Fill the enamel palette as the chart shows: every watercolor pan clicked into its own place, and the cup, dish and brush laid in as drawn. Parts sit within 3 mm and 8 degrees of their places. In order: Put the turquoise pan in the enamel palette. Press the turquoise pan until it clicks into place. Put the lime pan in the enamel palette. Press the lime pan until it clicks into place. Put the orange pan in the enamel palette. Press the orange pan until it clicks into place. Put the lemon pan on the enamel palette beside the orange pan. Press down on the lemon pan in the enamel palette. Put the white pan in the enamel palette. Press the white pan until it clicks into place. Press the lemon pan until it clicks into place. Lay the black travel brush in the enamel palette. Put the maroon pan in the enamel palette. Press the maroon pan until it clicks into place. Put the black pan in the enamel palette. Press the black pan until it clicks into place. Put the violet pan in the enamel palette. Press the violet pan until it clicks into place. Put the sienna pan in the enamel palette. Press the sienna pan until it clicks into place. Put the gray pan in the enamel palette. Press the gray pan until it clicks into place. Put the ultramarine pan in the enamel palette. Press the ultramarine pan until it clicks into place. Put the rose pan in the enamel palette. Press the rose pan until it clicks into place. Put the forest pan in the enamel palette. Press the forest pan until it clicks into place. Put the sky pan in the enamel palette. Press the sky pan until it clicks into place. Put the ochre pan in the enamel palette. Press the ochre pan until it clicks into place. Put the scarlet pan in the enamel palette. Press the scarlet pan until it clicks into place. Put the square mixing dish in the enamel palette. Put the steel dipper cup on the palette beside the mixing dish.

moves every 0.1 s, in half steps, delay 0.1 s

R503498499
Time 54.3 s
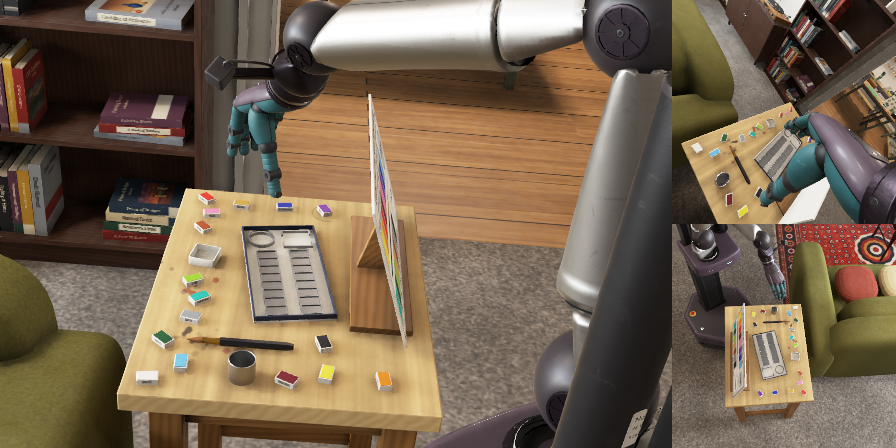C531 R483624485500600500452500588096t515488623i521606624m504606625r487607622l472604602e563544407

R510498502
R519498506
R532498511
R545498517
R562498524500502500500
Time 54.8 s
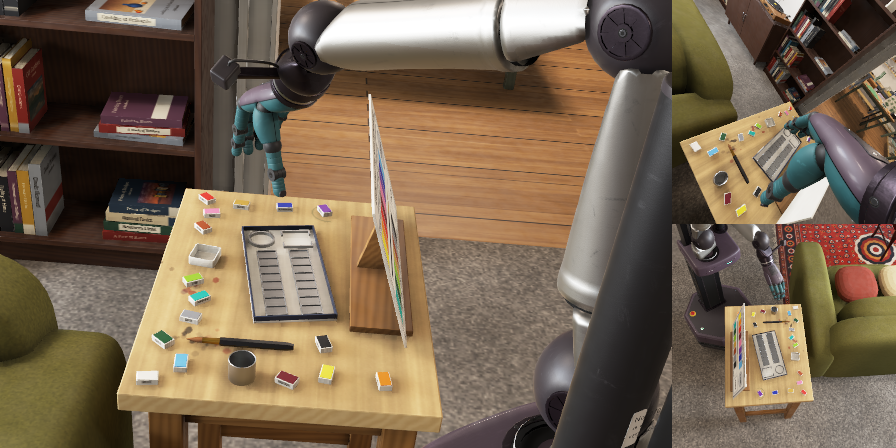C531 R485624486500600500452500588096t515488623i521606624m504606625r487607622l472604602e564544407

R579498533
R598500541502504501500
R618500549
R633498555500504500500
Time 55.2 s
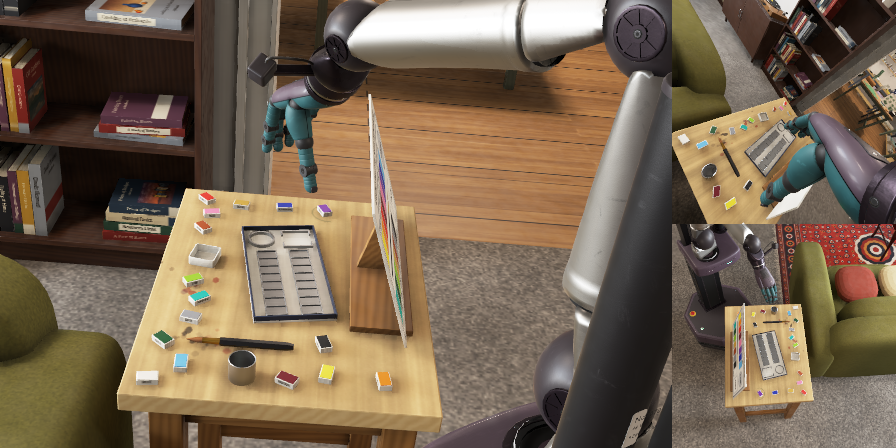C531 R496624491500600500453500588096t515488623i521606624m504606625r487607622l472604602e567544405

R640498558500504500500
R644498560500504500500
R645500558500504500500
R645498558500504500500
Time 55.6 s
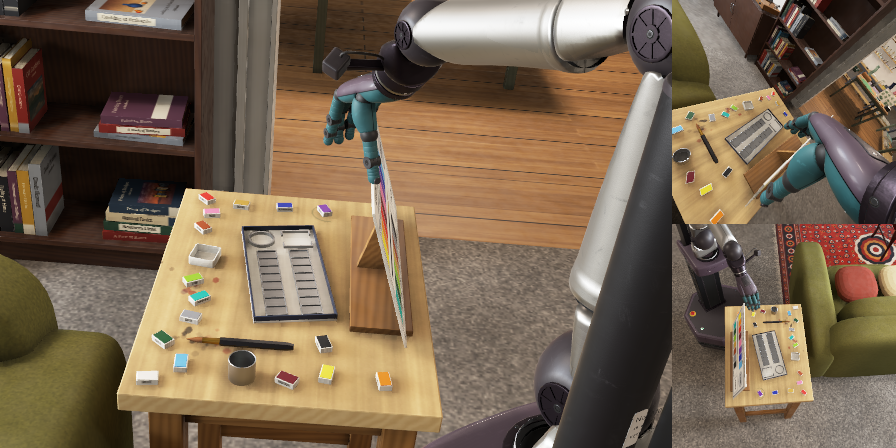C531 R518624500500600500455500589096t515488623i521606624m504606625r487607622l472604602e570544402

R644498560500504500500
R633498555500504500500
R616500548500504500500
R590500538
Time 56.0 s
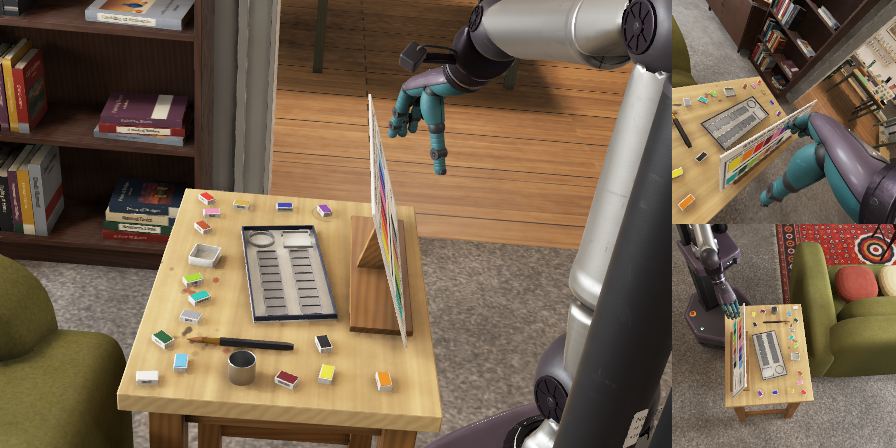C531 R540624509500600500457500590096t515488623i521606624m504606625r487607622l472604602e570544404

R567498526
R545500517
R528498510
hold
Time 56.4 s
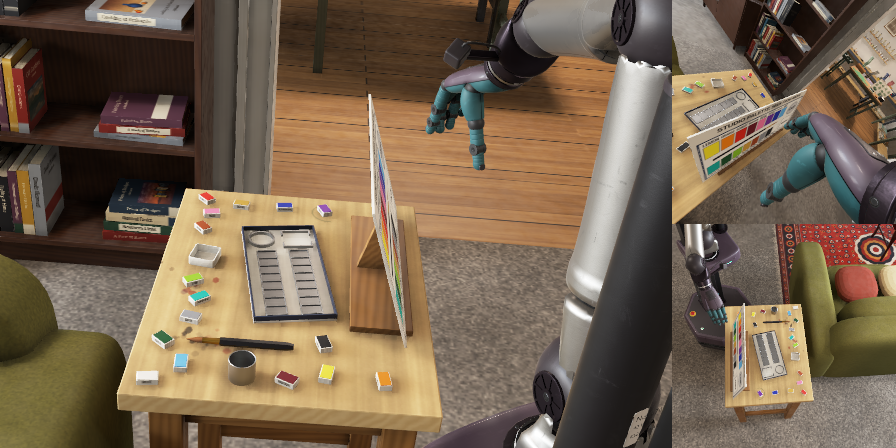C531 R552624515500600500458500591096t515488623i521606624m504606625r487607622l472604602e569544408

hold
hold
R503500499
hold
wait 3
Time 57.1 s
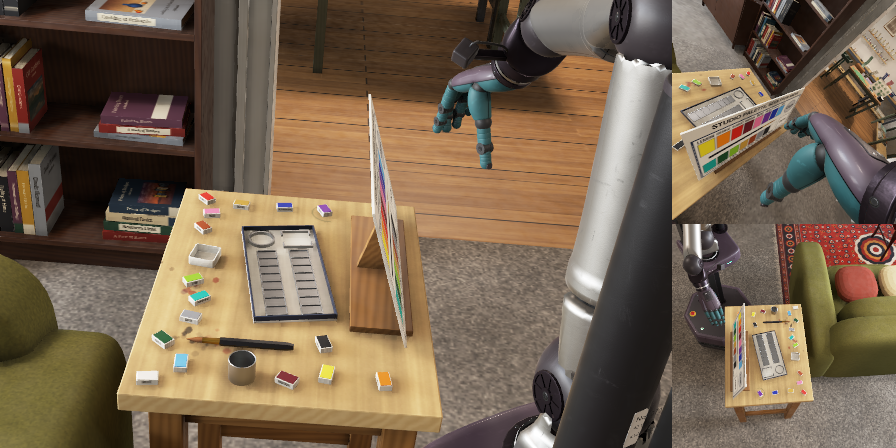C531 R554624515500600500458500591096t515488623i521606624m504606625r487607622l472604602e569544408

hold
R502498496
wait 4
Rm500498500
Ri498500500m500481499r500489501l500498501
Ri496500500m500456485r500458494l502476507
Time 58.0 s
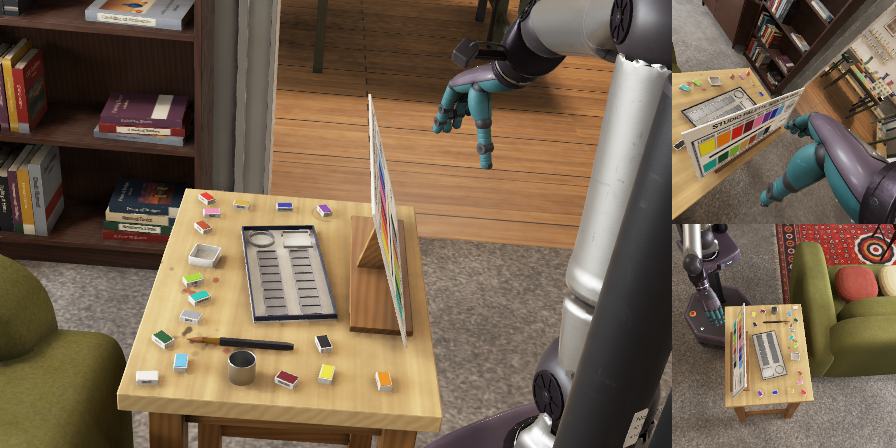C531 R554624515500600500458500591096t515488623i521606624m504605625r487606622l472604602e569544408

Ri495500500m502445462r502437467l506446496
Rm502459456r503449447l507439468
Ri498500500m502482469r502476456l505461455
Rl501489465
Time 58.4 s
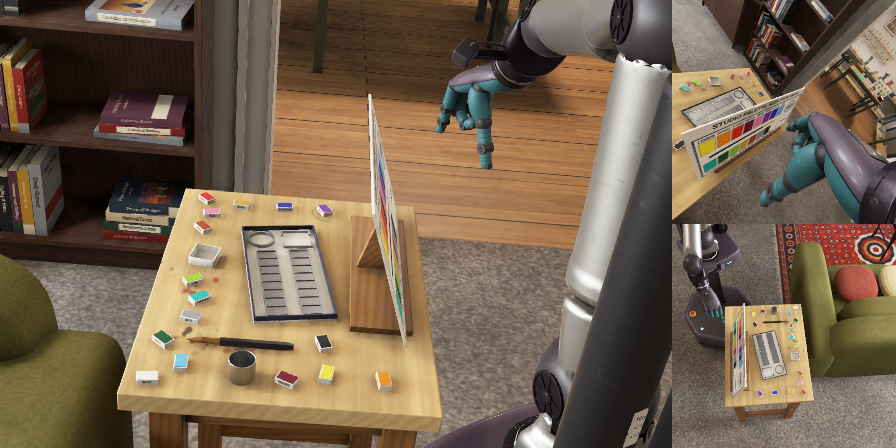C531 R554624515500600500458500591072t515488623i516604624m506546585r490540580l478541587e569544408

Rm500499493r500500496l500501484
Rr500500498l500501494
R503504499r500501496l501500497
R503514499e498514499
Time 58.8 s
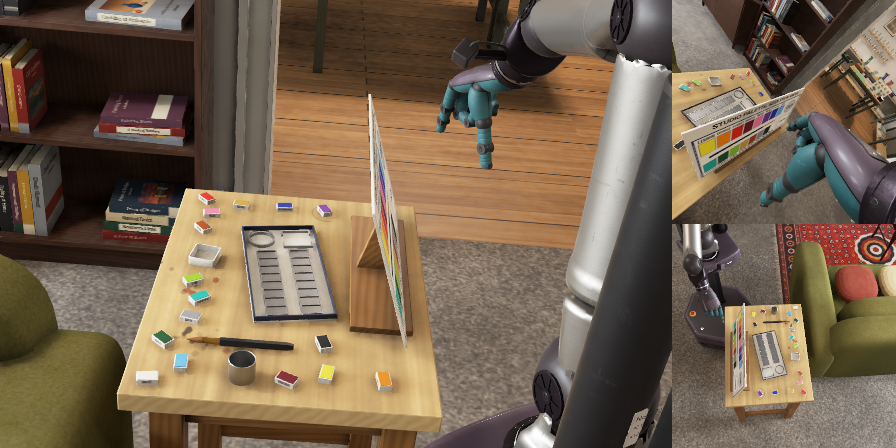C531 R554624515500600500458500591072t515488623i516605624m506544575r490539569l478539561e569544408

R503530499r500500498e498532499
R501546498r500500499e500548500
R501562498e499554502
R503564499e499556502
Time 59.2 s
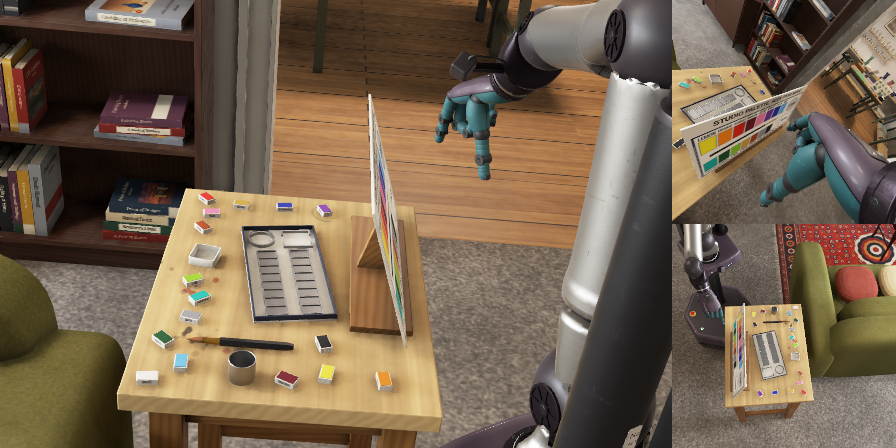C531 R554629515500600500458500591072t515488623i516605624m506543575r490540566l479539560e569548408

R501564498e499556502
R500560500e500556500
R500556500e500556500
R501554498e501556498
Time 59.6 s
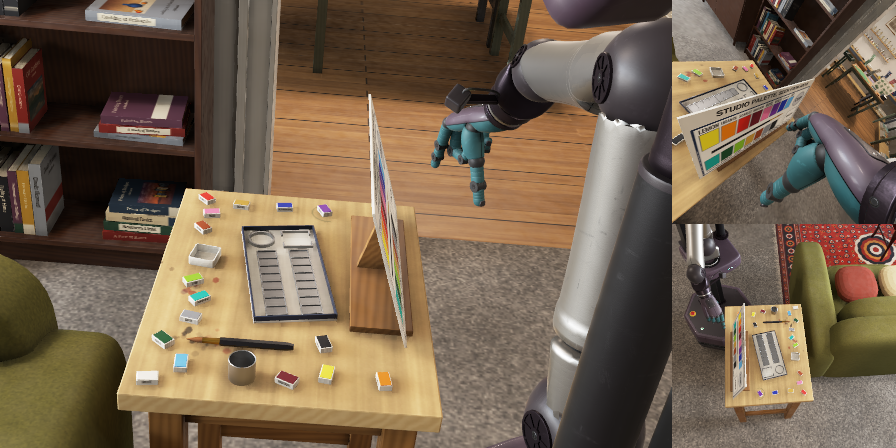C531 R554640515500600500458500591072t515488623i516605624m506543575r490540566l479539560e569557409

R503554499e501556498
R503554499e501556498
R503554499e501556498
R501552498e499556497
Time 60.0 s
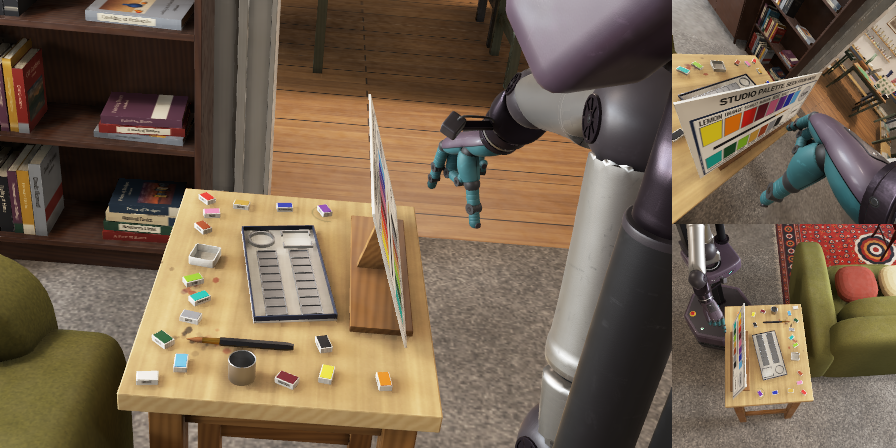C531 R554648515500600500458500591072t515488623i516605624m506543575r490540566l479539560e569566409

R501544498e500556496
R501530498e500544494
hold
hold
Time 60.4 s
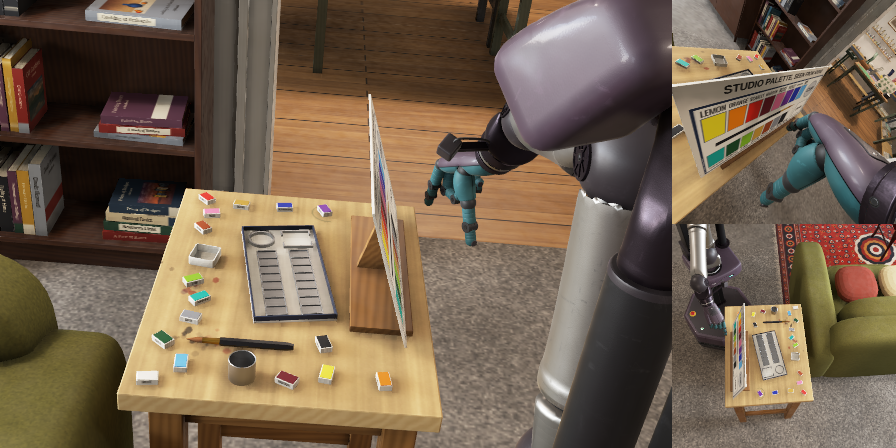C531 R554655515500600500458500591072t515488623i516605624m506543575r490540566l479539560e569576408

hold
hold
R494494500502506501500t500505501i500495501
R484486498502512501500t500512501i500489501
R471476497500518500500t500513501i500487501
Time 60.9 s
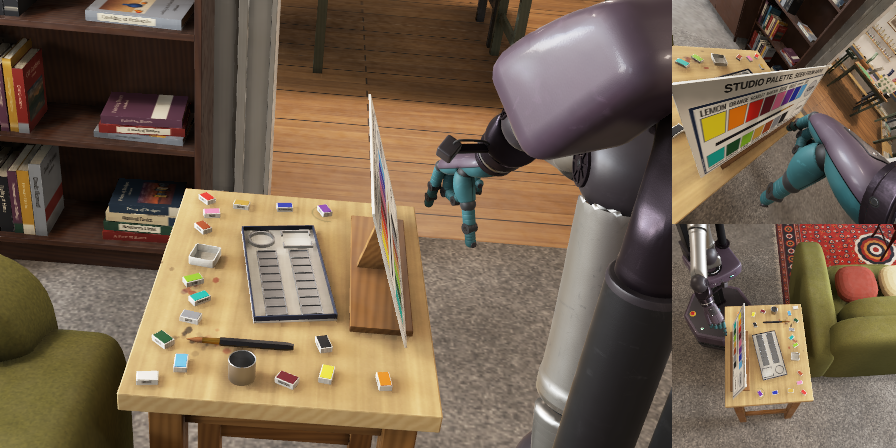C531 R554655515500600500458500591070t515489623i516604624m506543575r490540566l479539560e569576408

R459466494500524500500t500512498i500487494
R444454494500532500500t500510493i500487487
R428442492500542500500t500513484i500487483
R410432488500552500500t501510485i501490488
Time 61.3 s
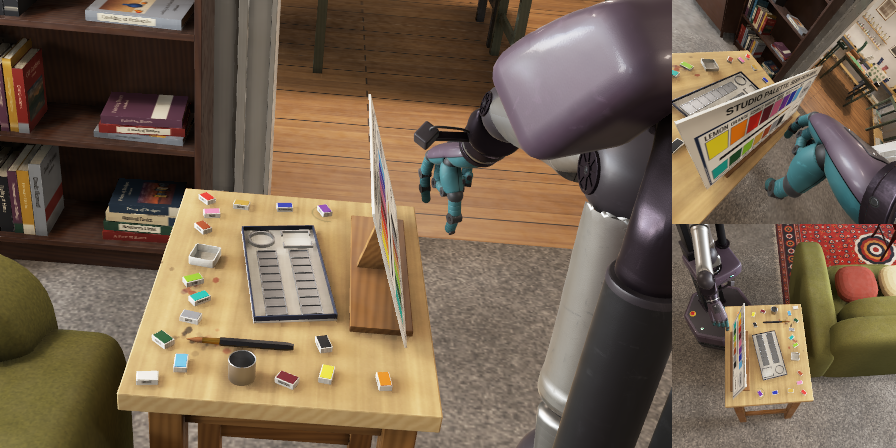C531 R547650514500600500472500596041t515507620i516582616m506543575r490540566l479539560e570576404

R395430487500562500500t501511489i501497495
R384444486502568501500t500504496i500497499
R376466485503572499500t500503498i500497500
R370502485503570499500t500501499i500498499l500500499
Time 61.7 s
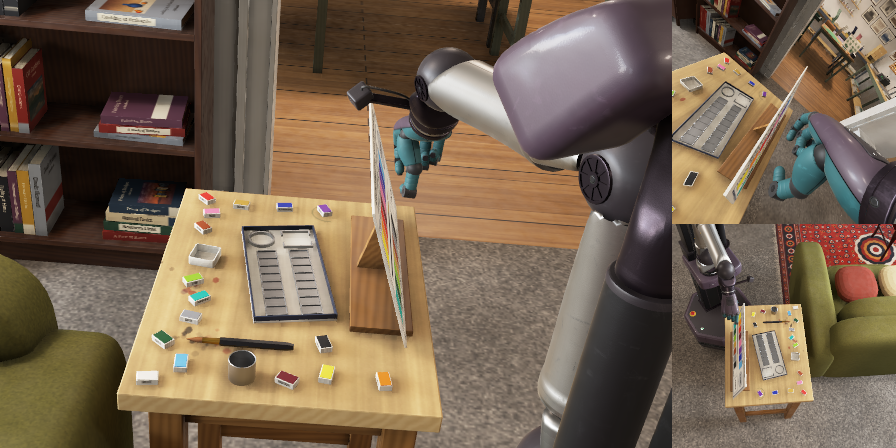C531 R532641513500600499500501600026t516519607i516576608m506543575r490540566l479539560e569576404

R366536488503566499500t500509498i501492498m500500497r500501498l500500498
R369566493502558501500t500502500i500497500m500500499r500501500l500500499
R372582501502552501500t500508499i501491498m500500498r500500498l500500498
R376592507502544501500t500497501i499503501m500500501r500500501l500500501
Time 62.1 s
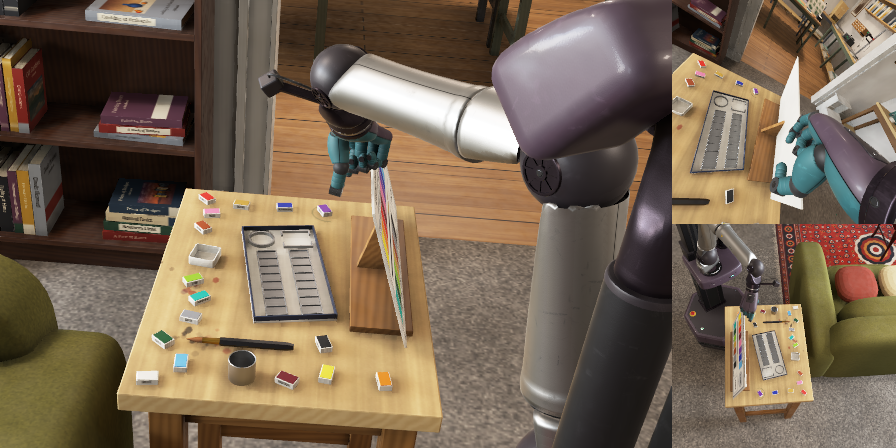C531 R509646511500600500539500592018t516523606i517570607m506543573r490541565l479539559e552580417

R378596512502540501500
R382600514500538500500
R383600516499536502500m500500501
R385604517499534502500
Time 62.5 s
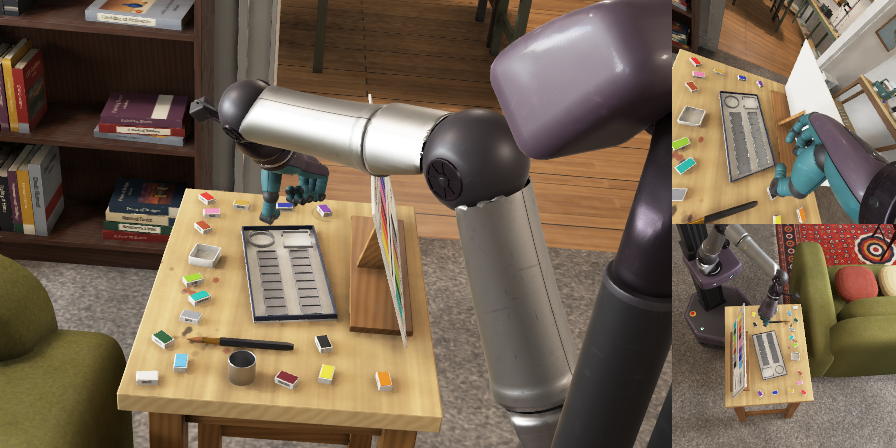C531 R491659513500600500557500582021t516522606i517572607m506543574r490540566l478539559e536587425

R386606518502532501500
R394612516502532501500
R402616516502528501500
R428612511499522502500
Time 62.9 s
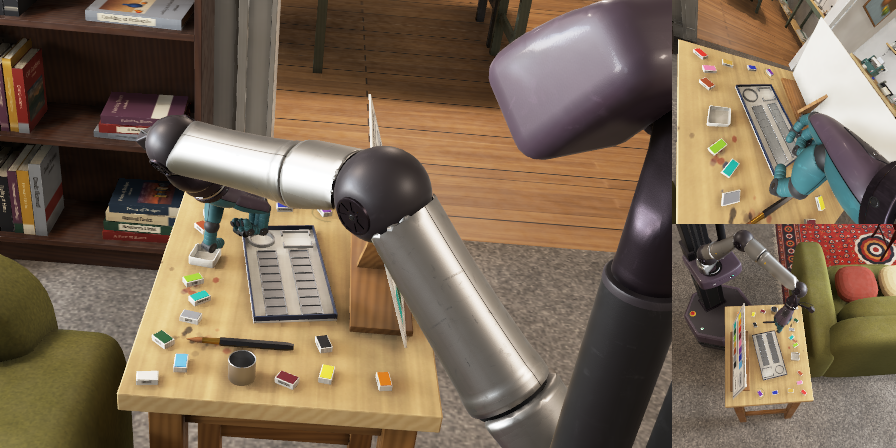C531 R473676516500600500571500570022t516521606i517572607m506543574r490540566l478539560e517604435

R455604505499514502500
R480582502
R494560500
R500538500
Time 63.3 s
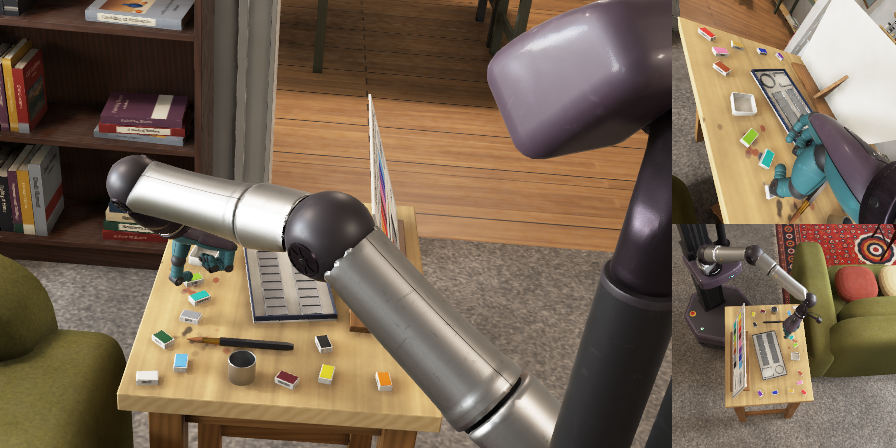C531 R463693518500600500578500563022t516521606i517572607m506543574r490540566l478539560e508620440

R503522499
R503512499
hold
hold
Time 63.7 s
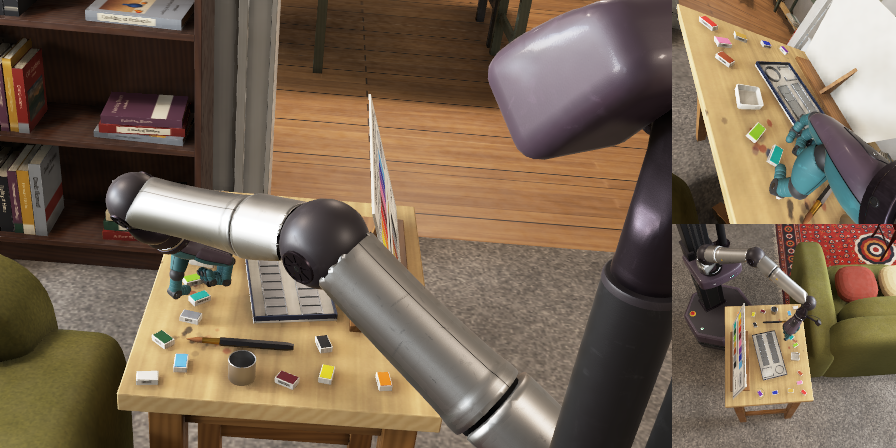C531 R462698518500600500578500562022t516521606i517572607m506543574r490540566l478539560e507623441

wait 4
R504496502
hold
hold
hold
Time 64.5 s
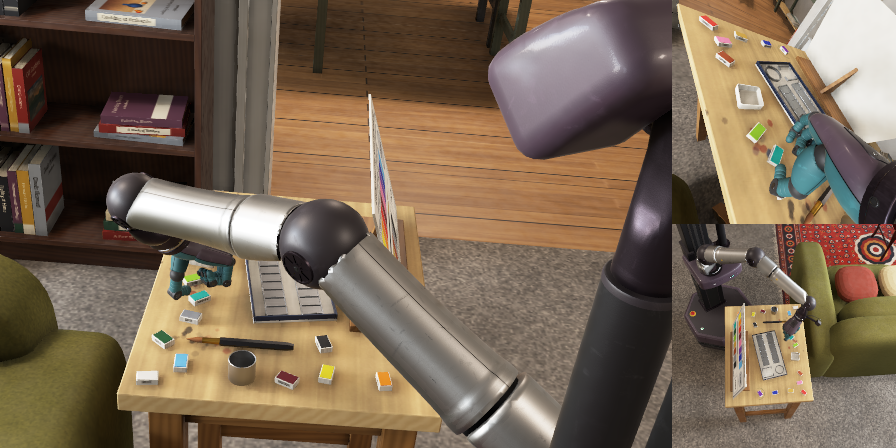C531 R463698518500600500578500562022t516521606i517572607m506543574r490540566l478539560e507623441

hold
R502508501
R502518501
R502526501
R502528501
R503526499
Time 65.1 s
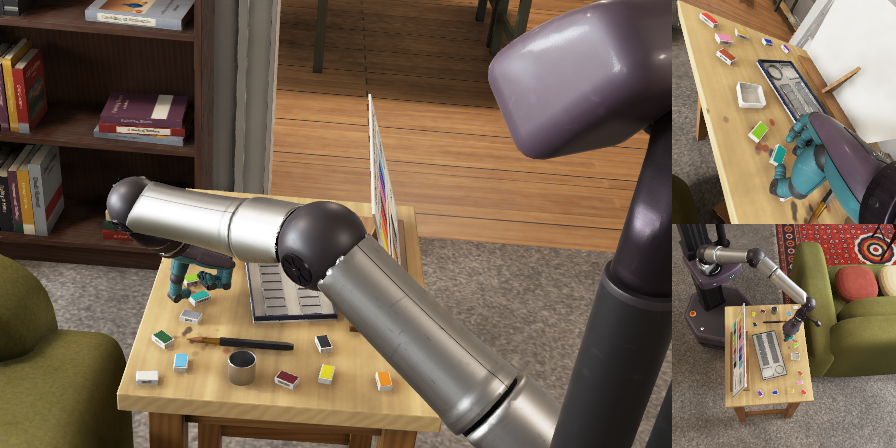C531 R462701518500600500578500562022t516521606i517572607m506543574r490540566l478539560e506624442

R503522499
R503516499
hold
R501506498
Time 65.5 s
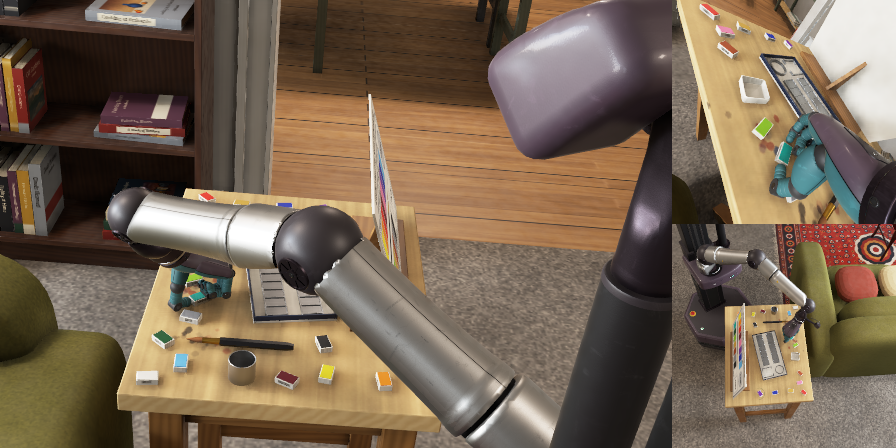C531 R462704518500600500578500562022t516521606i517572607m506543574r490540566l478539560e505625442

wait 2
R503498499i500501501
R503492499t501505500i500496501
hold
Ri501496501
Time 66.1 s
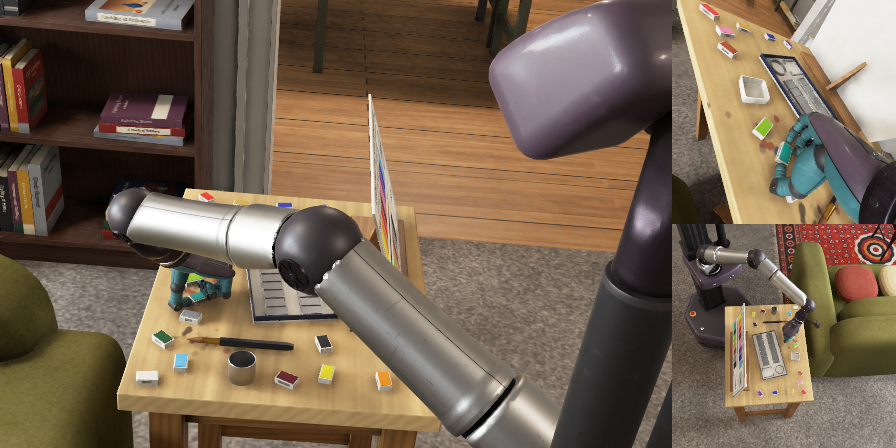C531 R462704518500600500578500562019t517523606i517571607m506543574r490540566l478539560e505625442

Ri500495500
R503494499t500499500i500499500
R503496499t500500499i501497498m500500499r500500499l501500499
Rt500504498i501495497m500500497r500500497l501500497
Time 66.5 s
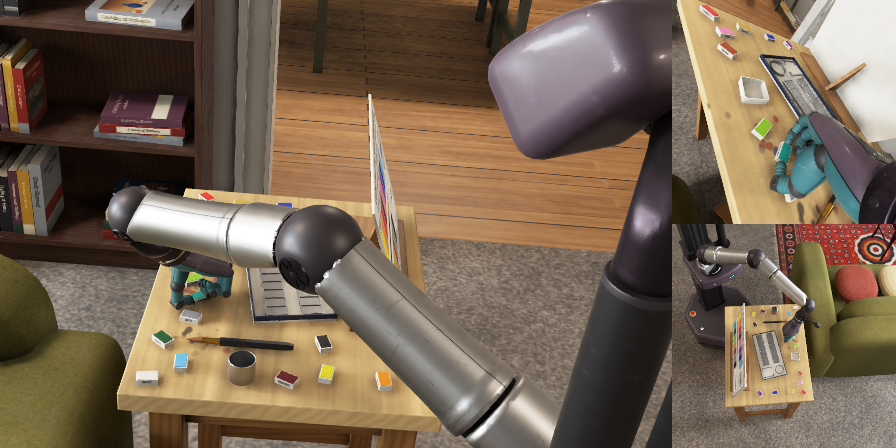C531 R462704518500600500578500562016t517525606i517568608m506543574r490540566l478539560e506625442

R503490499t500506498i501493497
R504480500m500500497r500500497l501500497
R516470498500504500500t501507498i501492498m500500497r500500497l501501497
R534464497500510500500m500500497
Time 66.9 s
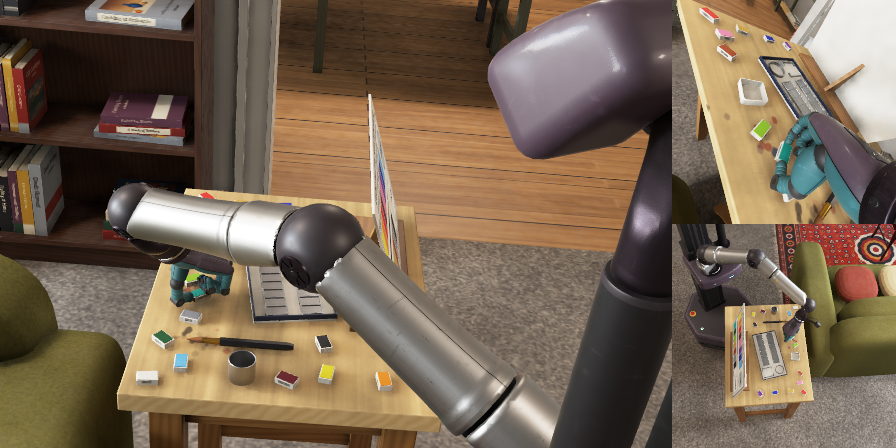C531 R463702518500600500578500562014t517526606i517567607m506543571r490540563l479539556e506624441

R563466494500520500500m500500497r500500497l500500498
R591472490500530500500t500507498m501500497r500501497l500500498
R618482488500540500500
R638490486500546500500m500500497r500501497l500501498e548440498
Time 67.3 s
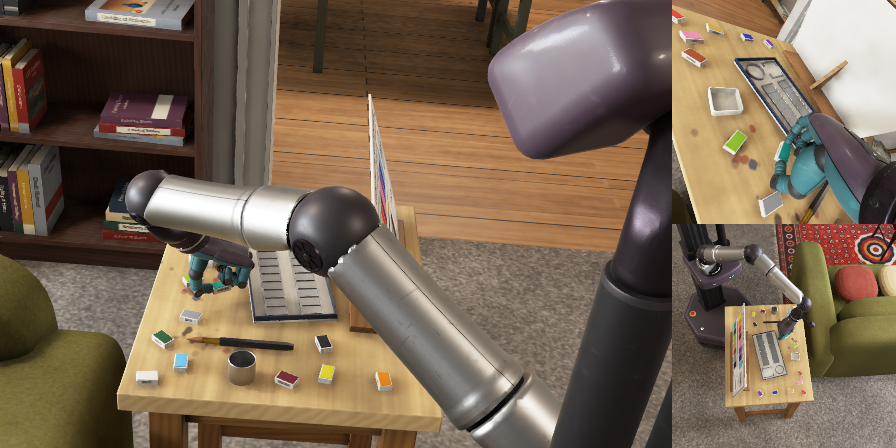C531 R472697517500600500585500553014t518526606i517567608m506544567r490541559l479540553e509618440

R646496487500548500500
R644498486500548500500
R625498487498542499500m500501498r499501499l500501499
R602500488498534499500
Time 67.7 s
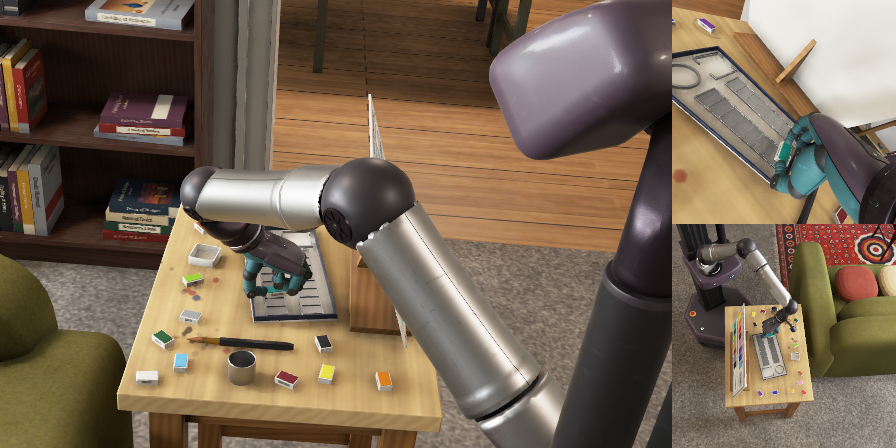C531 R495697515499600501596500530014t517526607i517567608m506544564r490541557l479541552e517608440

R573502491498524499500
R548506494500516500500
R525506497
R513506499
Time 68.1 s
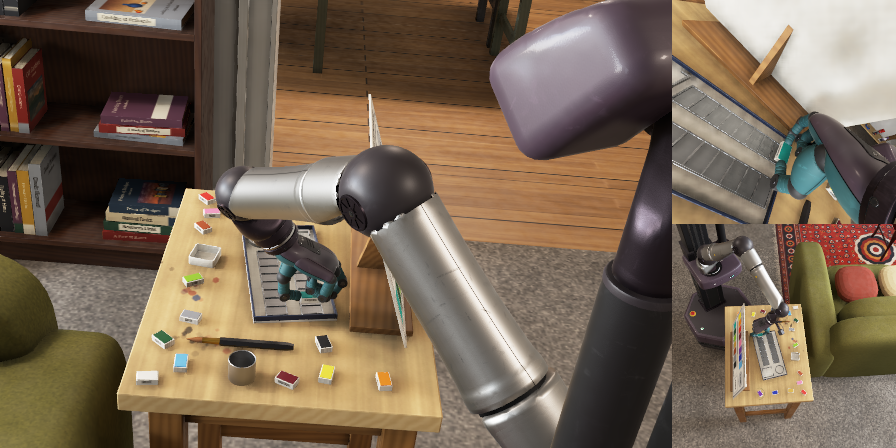C531 R506697514499600500599501516015t517526607i517567608m506545563r490542556l478542551e521605440

hold
hold
R503500499
hold
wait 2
